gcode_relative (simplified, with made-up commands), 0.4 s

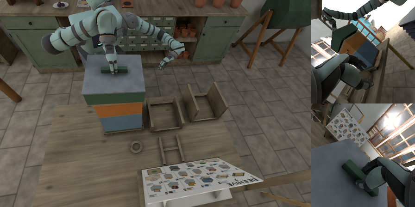R 606 -168 478, 1 -1 -100, 88 -48 1, 16, tips 12 25 104, 17 53 105, 4 53 104. L 488 262 174, 8 -47 -88, -14 87 -48, 37, tips 12 -14 104, 20 -64 105, 5 -64 105. Base. Camera 1113 -382 985, -40 40 -82, 62 78 8

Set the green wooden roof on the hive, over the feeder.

T1 G91 G1 X0.3 Y0.5 Z-5.3 A0.0 B0.1 C-0.3 S1.2
T2 G91 G1 X-0.1 Y0.0 Z0.0
